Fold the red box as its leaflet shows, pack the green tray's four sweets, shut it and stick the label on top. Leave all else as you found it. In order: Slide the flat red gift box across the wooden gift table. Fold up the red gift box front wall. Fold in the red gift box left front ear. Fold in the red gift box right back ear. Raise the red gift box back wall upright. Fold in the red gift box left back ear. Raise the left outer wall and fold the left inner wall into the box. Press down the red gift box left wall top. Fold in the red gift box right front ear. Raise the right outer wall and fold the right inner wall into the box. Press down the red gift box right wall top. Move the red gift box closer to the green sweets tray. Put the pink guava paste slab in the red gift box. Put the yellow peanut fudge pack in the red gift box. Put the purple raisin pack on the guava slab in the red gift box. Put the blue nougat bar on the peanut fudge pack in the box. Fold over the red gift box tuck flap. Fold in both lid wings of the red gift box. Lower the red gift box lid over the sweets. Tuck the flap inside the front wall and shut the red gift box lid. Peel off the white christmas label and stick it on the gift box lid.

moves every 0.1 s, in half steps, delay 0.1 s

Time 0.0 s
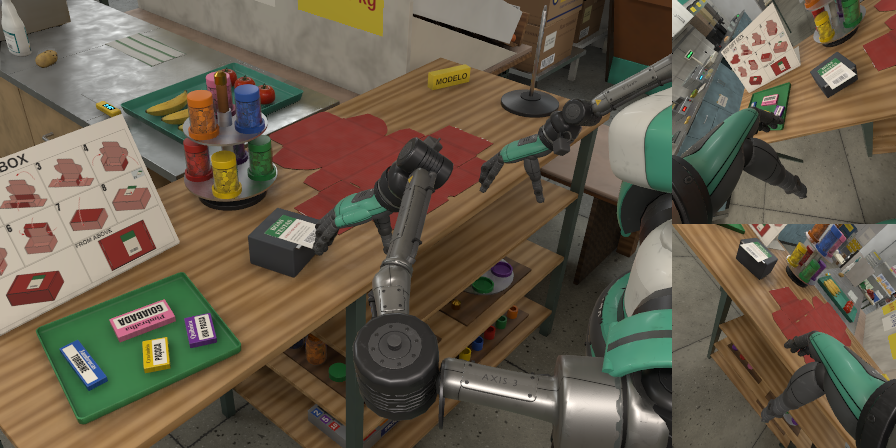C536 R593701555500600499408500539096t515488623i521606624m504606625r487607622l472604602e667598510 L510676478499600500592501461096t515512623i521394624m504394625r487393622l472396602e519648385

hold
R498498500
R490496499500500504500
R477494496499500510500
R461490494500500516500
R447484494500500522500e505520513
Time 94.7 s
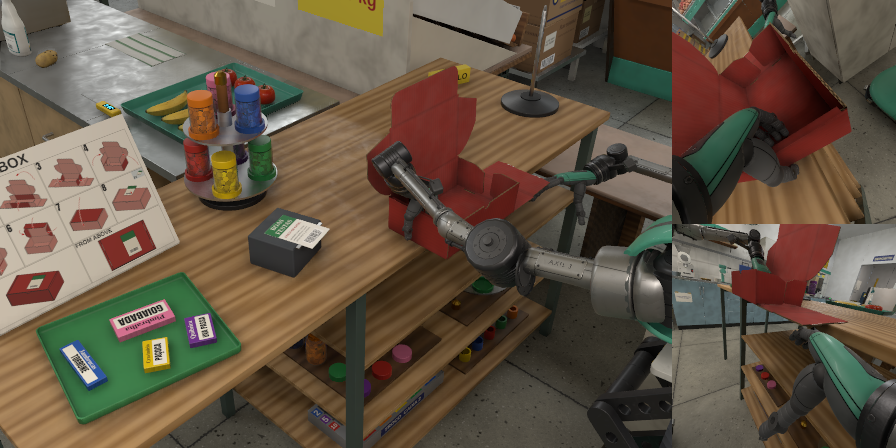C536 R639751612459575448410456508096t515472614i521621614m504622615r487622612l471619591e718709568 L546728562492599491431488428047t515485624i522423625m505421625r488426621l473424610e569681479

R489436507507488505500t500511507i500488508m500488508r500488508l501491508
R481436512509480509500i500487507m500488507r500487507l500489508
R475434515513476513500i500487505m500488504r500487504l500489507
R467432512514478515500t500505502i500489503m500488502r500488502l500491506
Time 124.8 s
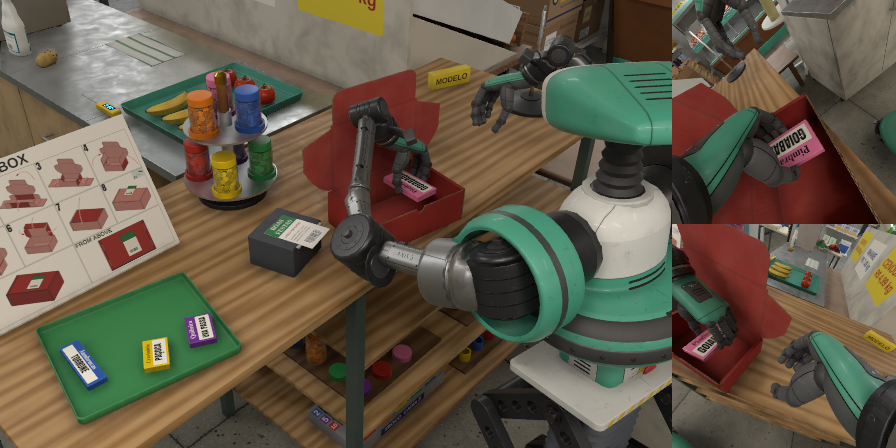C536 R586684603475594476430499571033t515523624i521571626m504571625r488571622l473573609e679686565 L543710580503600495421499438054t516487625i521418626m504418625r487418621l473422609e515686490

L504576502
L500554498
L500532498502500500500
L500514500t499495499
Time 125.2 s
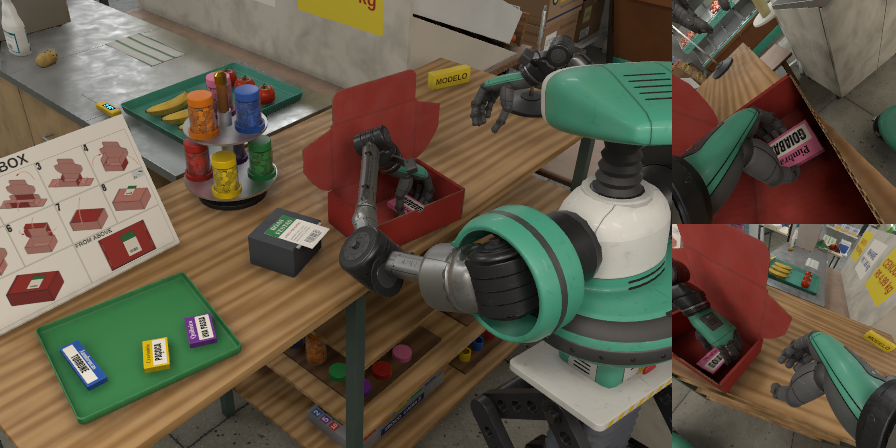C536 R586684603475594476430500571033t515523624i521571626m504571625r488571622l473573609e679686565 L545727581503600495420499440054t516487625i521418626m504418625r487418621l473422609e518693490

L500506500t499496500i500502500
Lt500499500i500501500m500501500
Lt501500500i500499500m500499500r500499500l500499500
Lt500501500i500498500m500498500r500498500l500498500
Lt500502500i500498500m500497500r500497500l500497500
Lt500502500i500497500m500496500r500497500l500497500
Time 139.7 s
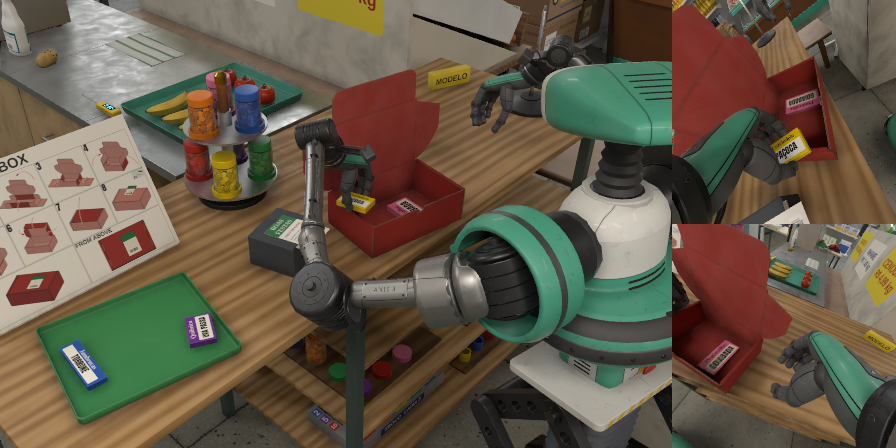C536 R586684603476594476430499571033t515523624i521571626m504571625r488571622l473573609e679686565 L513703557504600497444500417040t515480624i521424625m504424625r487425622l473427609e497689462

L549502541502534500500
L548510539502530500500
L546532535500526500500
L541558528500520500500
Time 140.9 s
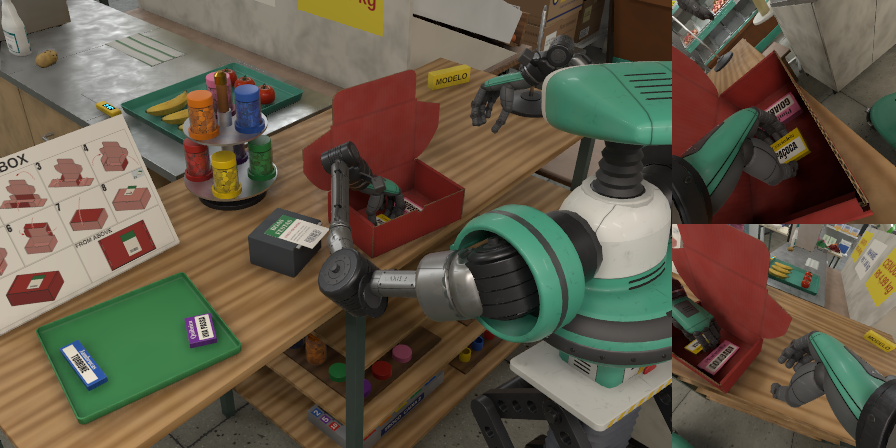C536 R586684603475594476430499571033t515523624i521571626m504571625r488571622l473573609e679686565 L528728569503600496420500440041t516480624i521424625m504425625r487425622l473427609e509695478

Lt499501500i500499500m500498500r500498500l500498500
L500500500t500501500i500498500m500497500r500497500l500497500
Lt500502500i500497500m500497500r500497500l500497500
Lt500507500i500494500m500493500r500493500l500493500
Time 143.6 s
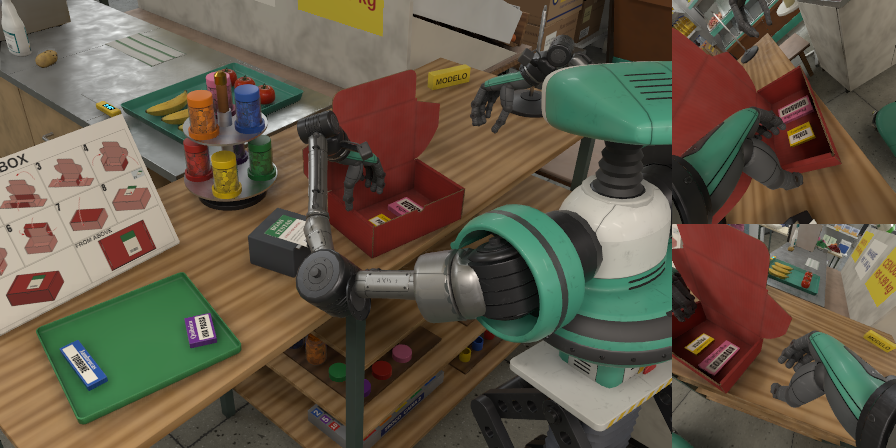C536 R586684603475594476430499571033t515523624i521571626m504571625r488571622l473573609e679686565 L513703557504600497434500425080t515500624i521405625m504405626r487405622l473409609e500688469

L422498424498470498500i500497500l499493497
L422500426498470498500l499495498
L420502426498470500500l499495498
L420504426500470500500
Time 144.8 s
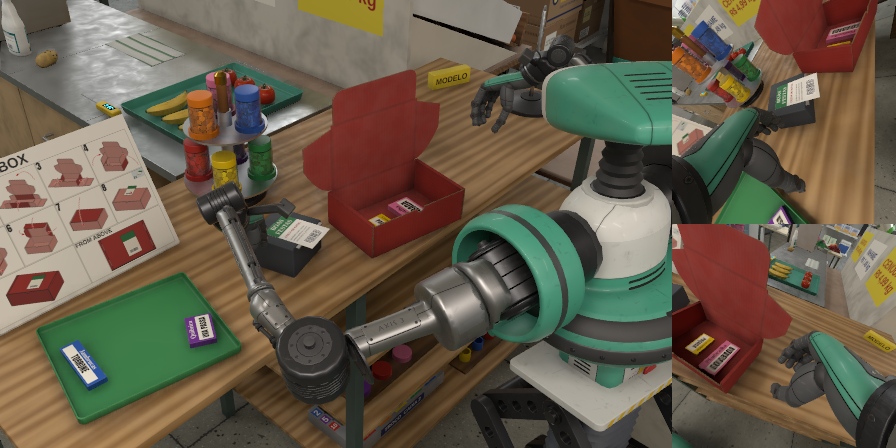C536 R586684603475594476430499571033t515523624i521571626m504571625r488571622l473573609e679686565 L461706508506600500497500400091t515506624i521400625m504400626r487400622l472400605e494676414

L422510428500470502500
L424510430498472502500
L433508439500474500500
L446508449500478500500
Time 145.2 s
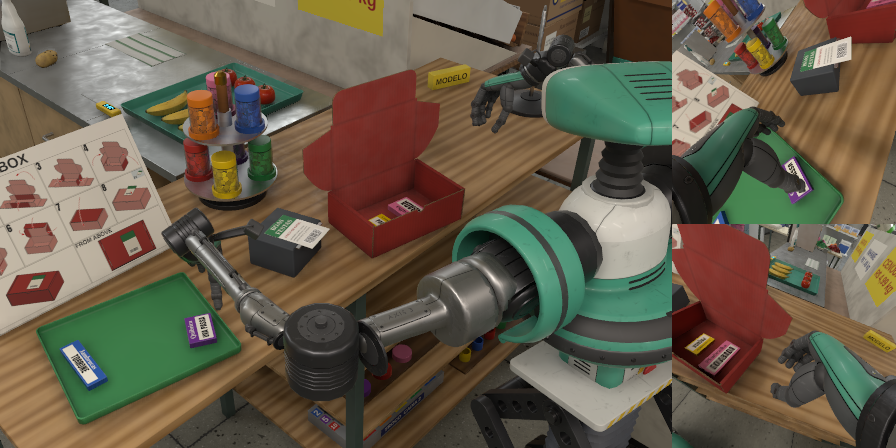C536 R586684603475594476430499571033t515523624i521571626m504571625r488571622l473573609e679686565 L444709492506600501518500402091t515506624i521400625m504400626r487400622l472400605e497662404

L462506464498486500500
L475504476498492500500
L489502489500496500500
L498500496
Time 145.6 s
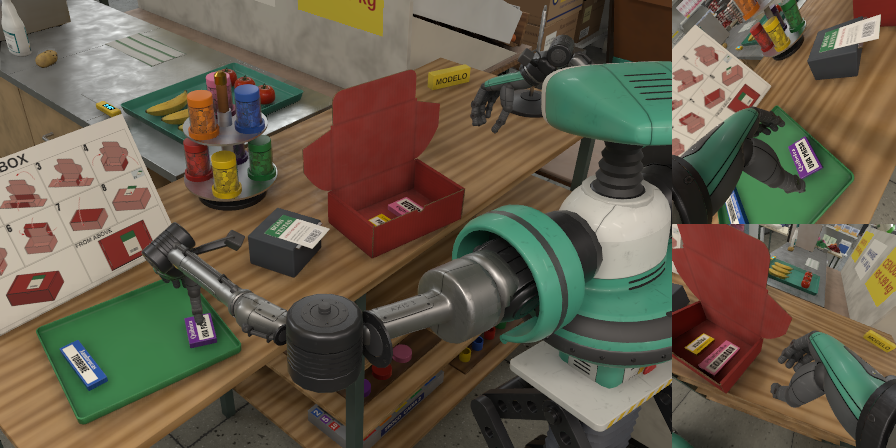C536 R586684603475594476430499571033t515523624i521571626m504571625r488571622l473573609e679686565 L436710485506600501528500404091t515506624i521400625m504400626r487400622l472400605e498656403

hold
hold
L500534502500498500500t500499500i500501500m500501500r500501500l500501500
L498568502
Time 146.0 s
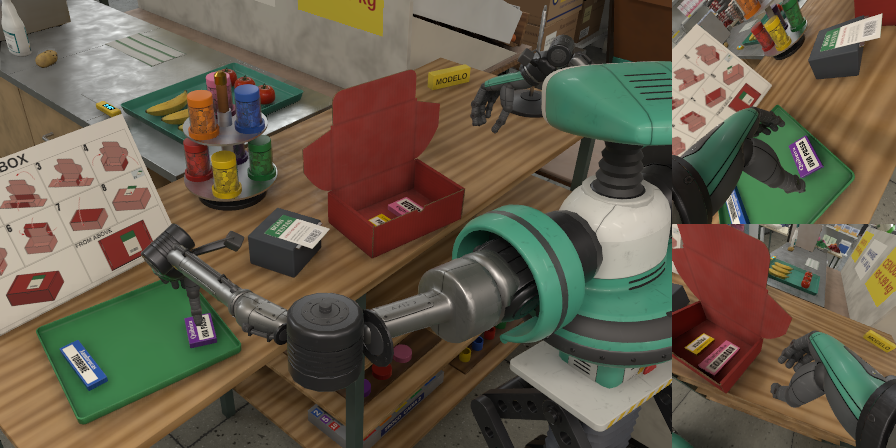C536 R586684603475594476430499571033t515523624i521571626m504571625r488571622l473573609e679686565 L436710485505600502528500404091t515506624i521400625m504400626r487400622l472400605e498656403

L498576500500498500500
L500564500
L502546500
L502530500
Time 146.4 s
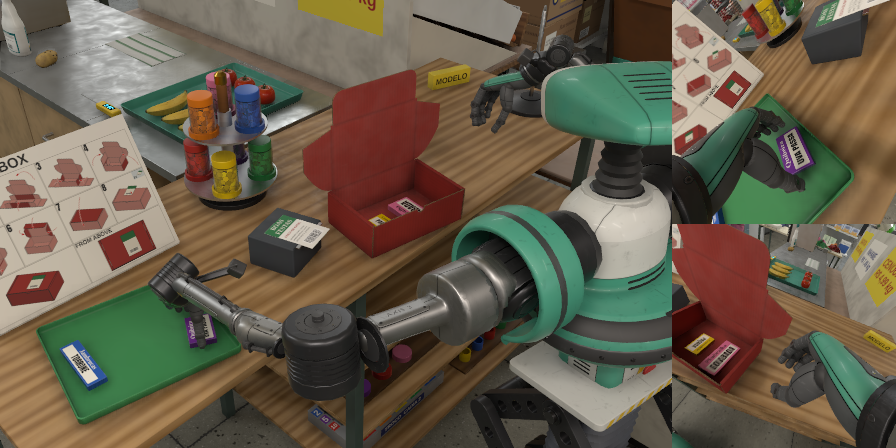C536 R586684603475594476430500571033t515523624i521571626m504571625r488571622l473573609e679686565 L436726486506600502530500404089t515505624i521401625m504401626r487400622l473404607e497661404

L500512500
hold
hold
Lt500497500i500503500m500503500r500502500l499503502
Lt500491500i500509500m500508500r500507500l499505502
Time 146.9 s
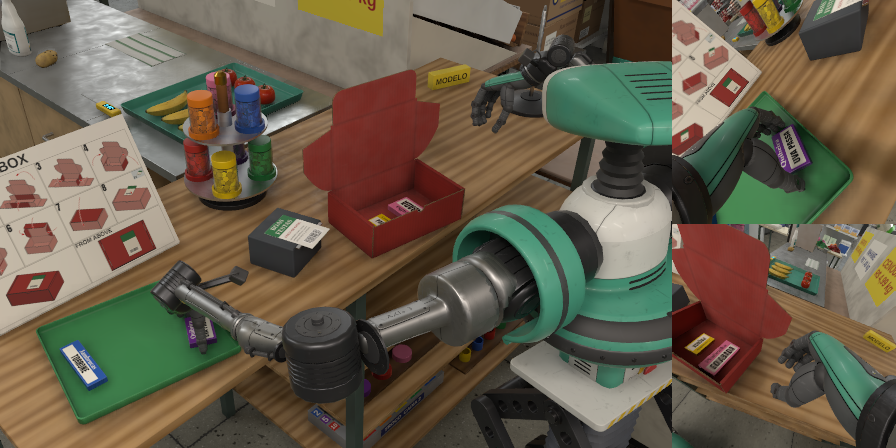C536 R586684603475594476430499571033t515523624i521571626m504571625r488571622l473573609e679686565 L436728486505600502530501404088t515505624i521402625m504402625r487400622l473404607e497662404

Lt500493500i500505500m500502500l499501501
Lt500495500m500503500r500507500l500501500
Lt500491500i500504500m500506500r500507500l500503501
Lt500490500i500506500l500503501
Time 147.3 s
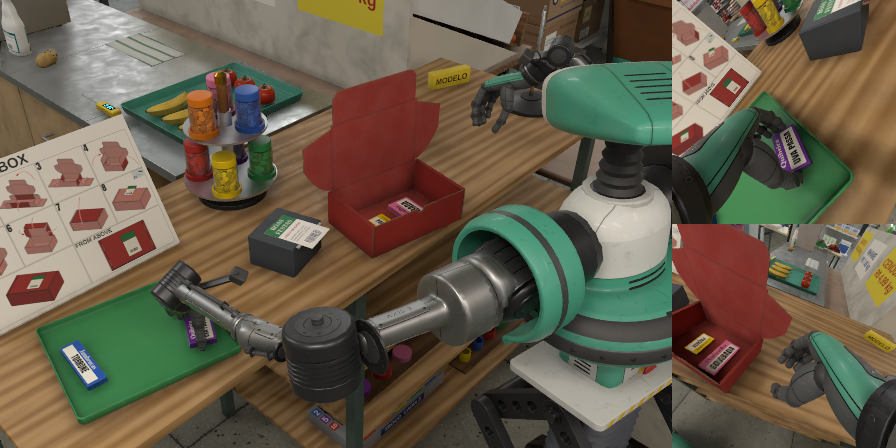C536 R586684603475594476430499571033t515523624i521571626m504571625r488571622l473573609e679686565 L436728486505600502530501404075t516496624i521408625m504404625r487409622l473410609e497663404

Lt500491500i500506500m500507500
Lt500491500i500507500m500506500r500504500l500502500
Li500508500l500502499
Lt501491500m500505501l499501499
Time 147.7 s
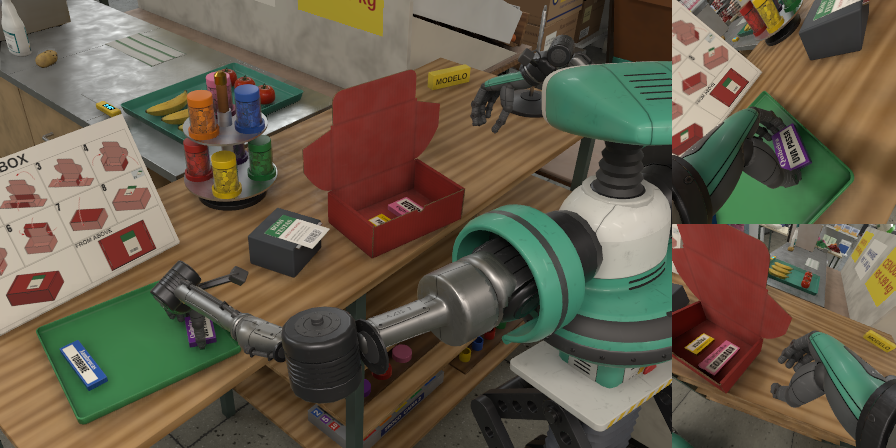C536 R586684603475594476430499571033t515523624i521571626m504571625r488571622l473573609e679686565 L436728486505600502530501404068t515493624i521410625m504409624r487415622l473415610e497663404

Lt501490500r500502500l499498498
Ll499497498
L502504498
hold
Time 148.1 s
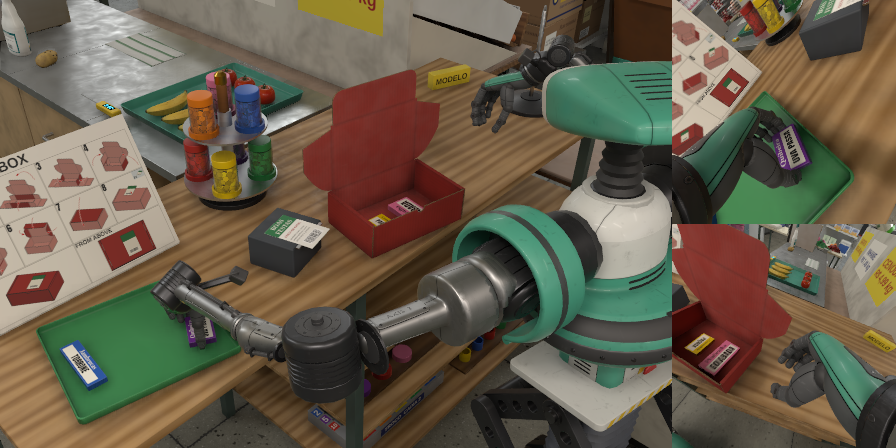C536 R586684603475594476430499571033t515523624i521571626m504571625r488571622l473573609e679686565 L436728486505600502530501404068t515493625i521411625m504410625r487417622l473416609e497663404

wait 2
L502502498
L502492498
L500474498
L500444500
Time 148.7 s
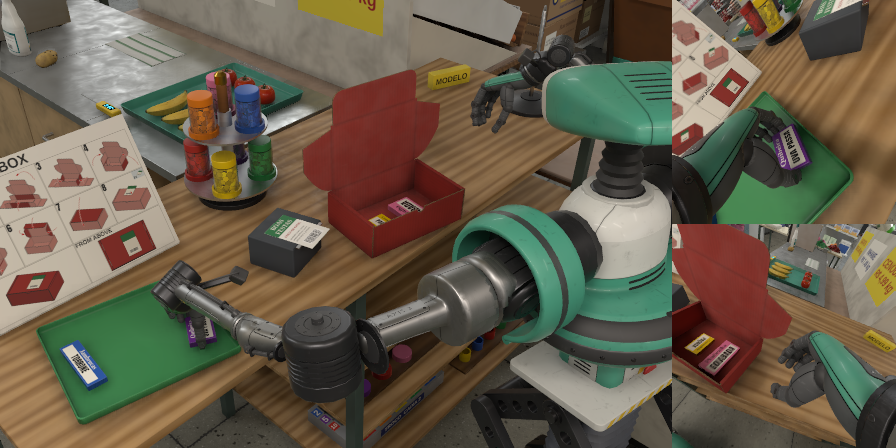C536 R586684603475594476430499571033t515523624i521571626m504571625r488571622l473573609e679686565 L436728486505600502530500404067t515493625i521411625m504410625r487417622l473415609e497662404

L502430500
L502450500
hold
hold
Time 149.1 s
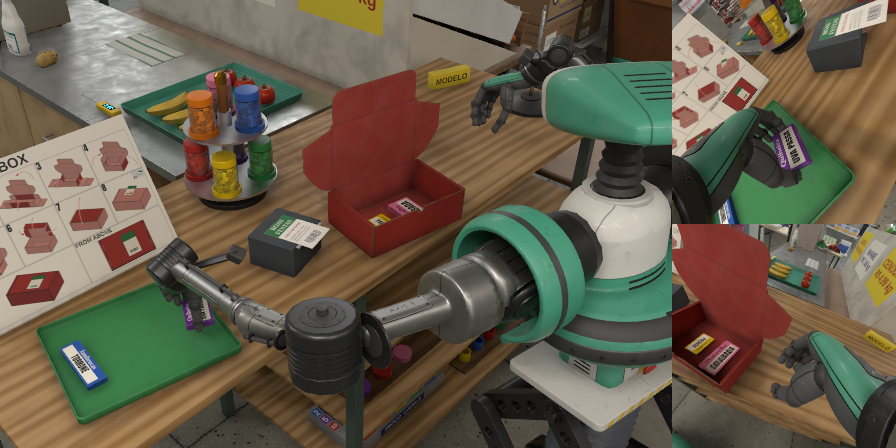C536 R586684603475594476430499571033t515523624i521571626m504571625r488571622l473573609e679686565 L436716486505600501529500404067t515493625i521411625m504410625r487417622l473415609e498657403

hold
hold
hold
L509496507500502500500
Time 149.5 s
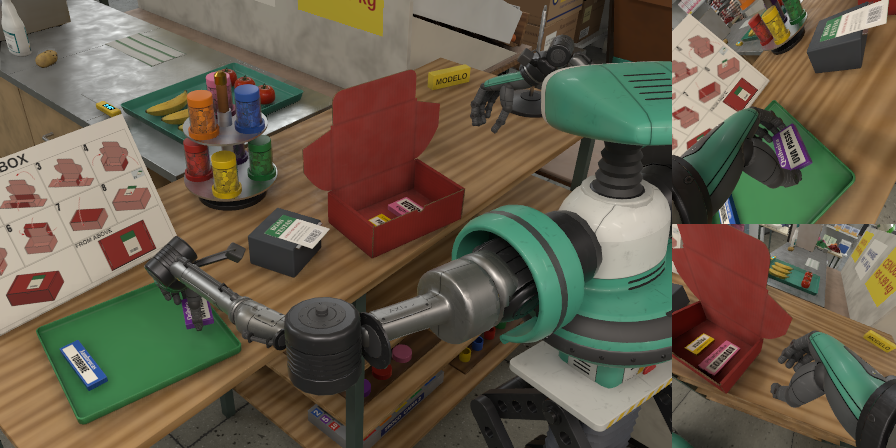C536 R586684603475594476430500571033t515523624i521571626m504571625r488571622l473573609e679686565 L436716486506600502530500404067t515493625i521411625m504410625r487417622l473415609e498658403

L520494516500506500500t502489500i499507501
L535490530500512500500
L549486543500516500500
L564480556500520500500
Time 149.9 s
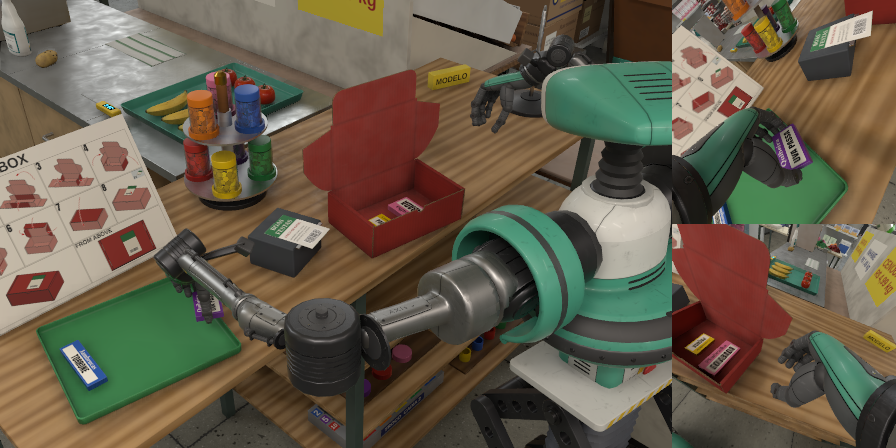C536 R586684603475594476430499571033t515523624i521571626m504571625r488571622l473573609e679686565 L442715491506600501523500403067t516493625i521411626m504410626r487417622l473415609e497658403

L573478565500524500500
L580478570500526500500
L580478572500526500500
L580478572502526500500t499490500
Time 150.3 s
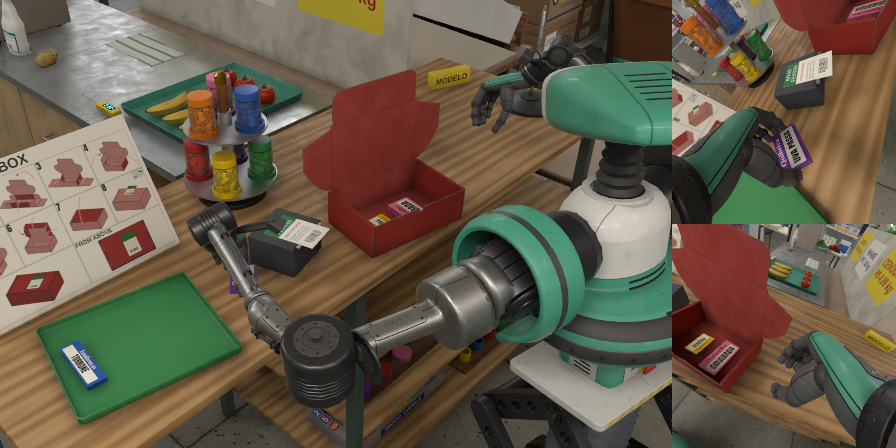C536 R586684603475594476430499571033t515523624i521571626m504571625r488571622l473573609e679686565 L458710505505600500506499400067t517493625i521411626m504410626r487417622l473415609e496669407

L582480572502526498500
L584482572500528498500
L582482572500528500500
L582484574500526500500
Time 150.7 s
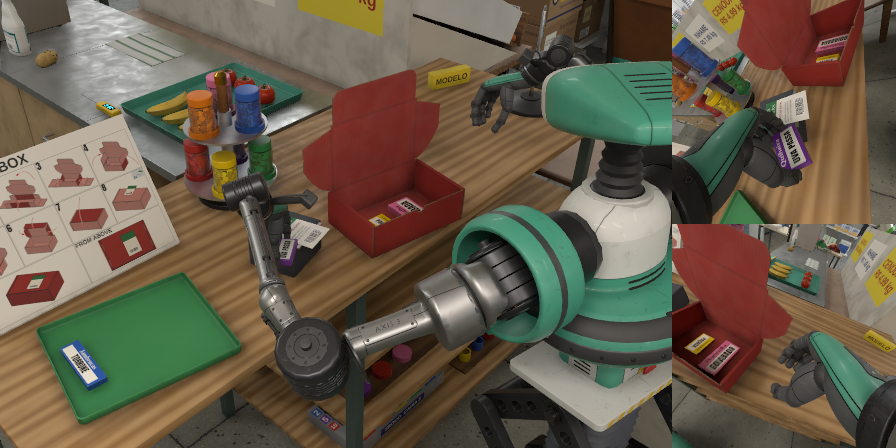C536 R586684603476594476430499571033t515523624i521571626m504571625r488571622l473573609e679686565 L475706520506600499485500401067t516493625i521411626m504410626r487417622l473415609e493681420

L582486572502526500500
L582488572502526500500
L582490572500526500500
L584494572500526500500e507508584
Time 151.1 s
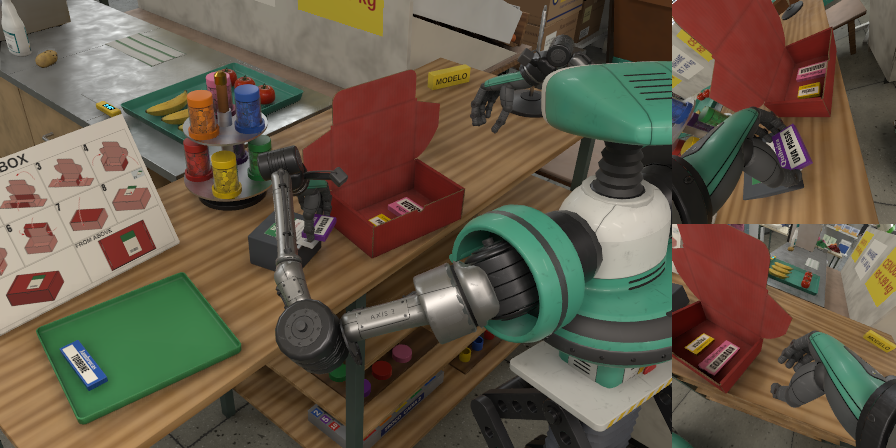C536 R586684603476594476430499571033t515523624i521571626m504571625r488571622l473573609e679686565 L493704536505600498466500406067t515493625i521411626m504410626r487417622l473415609e493688438

L582496572502526500500
L582498572502526500500
L582500574502526500500
L582500574502526500500
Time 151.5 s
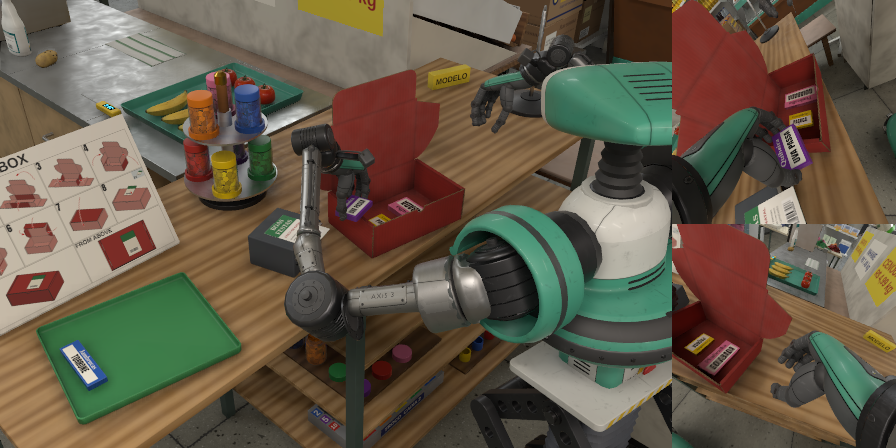C536 R586684603476594476430499571033t515523624i521571626m504571625r488571622l473573609e679686566 L511703553504600497448500415067t515493625i521411626m504410626r487417622l473415609e495690457

L582500574500524498500
L580502572500524500500
L578504568502524500500
L571504561502524500500
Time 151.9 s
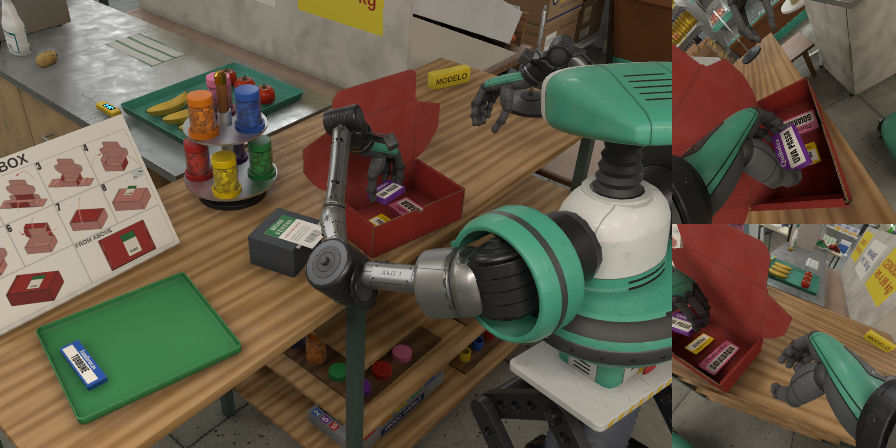C536 R586684603476594476430499571033t515523624i521571626m504571625r488571622l473573609e679686566 L529704569504600495433499426067t515493625i521411626m504410626r487417622l473415609e504688476

L564510550502522500500
L552540539502520500500
L539570528502516500500
L522574514502510500500
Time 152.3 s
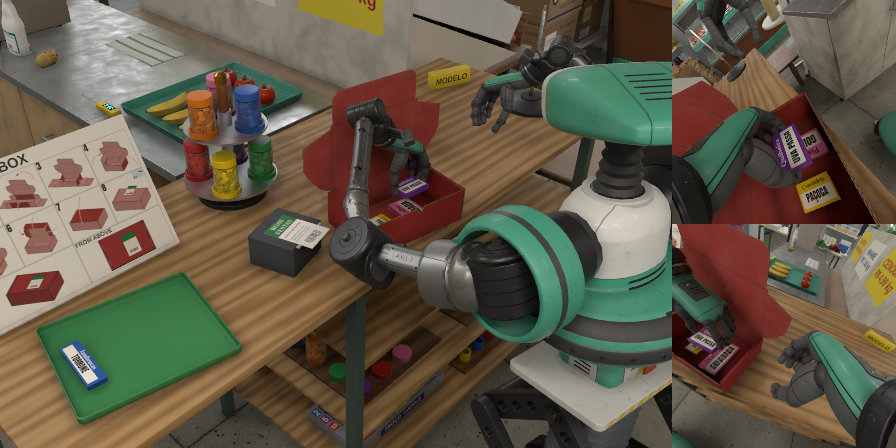C536 R586684603475594476430499571033t515523624i521571626m504571625r488571622l473573609e679686566 L542710579503600495422500438067t515493625i521411626m504410626r487417622l473415609e513686489

L508564503
L500548500
L500534498
L500522498e497502494
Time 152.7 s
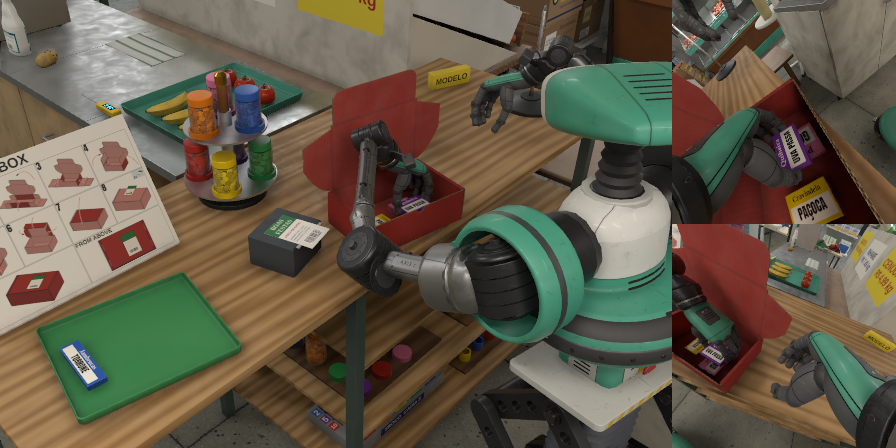C536 R586684603475594476430499571033t515523624i521571626m504571625r488571622l473573609e679686566 L544723580503600496420500440067t515493625i521411626m504410626r487417622l473415609e517692489

L500512500t500492500i500505500m500502500
Lt500497500i500502500m500501500
Lt500501500i500499500m500499500r500499500
Lt500501500i500499500m500499500r500498500l500498500
Lt500502500i500498500m500498500r500497500
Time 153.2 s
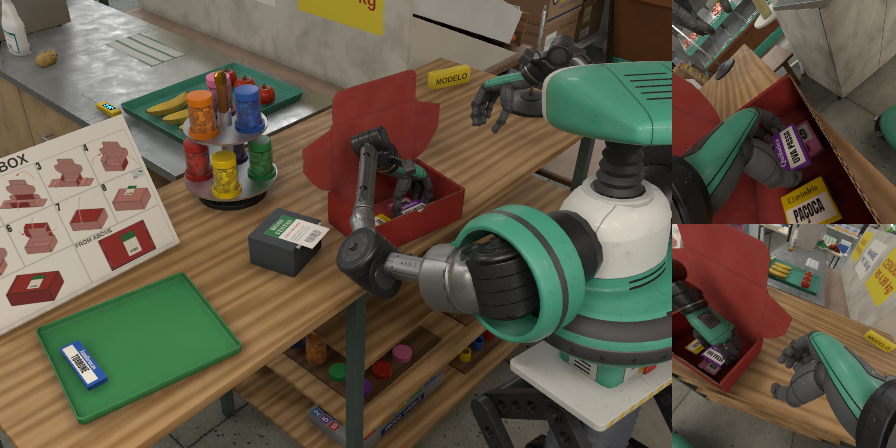C536 R586684603475594476430500571033t515523624i521571626m504571625r488571622l473573609e679686565 L544725580503600496420500440070t515494625i521410626m504409626r487417622l473415609e516692489

Lt500502500i500498500m500497500r500497500
Lt500507500i500494500m500494500r500493500l500494499
Lt500507500m500496500r500488500l500490497
Li500498500
